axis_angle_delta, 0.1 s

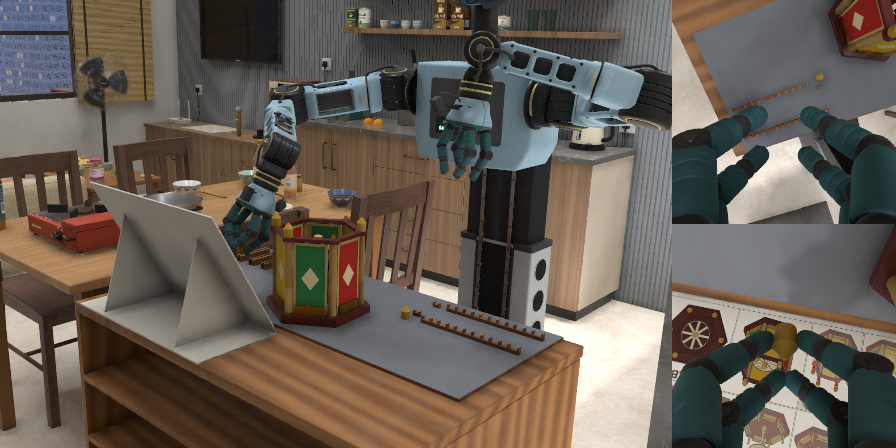R 585 -252 133, 45 -15 -88, -7 98 -20, 15, tips 18 -14 131, 19 16 131, -19 7 131, -19 -6 131. L 409 186 333, 16 -6 -98, -35 -94 0, 24, tips 19 20 131, 19 -20 131, -19 -20 131, -19 20 131. Base. Camera 1582 962 590, -71 -66 -25, -68 73 2

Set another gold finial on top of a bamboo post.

right position: 1.6 -1.2 6.5; rotation: -0.93 -0.05 0.36 11.1; gripper: 0.0; thumb: 0.0 0.2 -0.1; index: 0.0 -0.3 -0.1; middle: 0.0 -0.5 -0.2; ring: 0.0 0.5 -0.2
left position: 0.0 0.0 0.0; gripper: 2.4; thumb: 0.0 -0.1 0.0; index: 0.0 0.0 0.0; ring: 0.0 0.0 0.0
base: 0.0 0.0 0.0
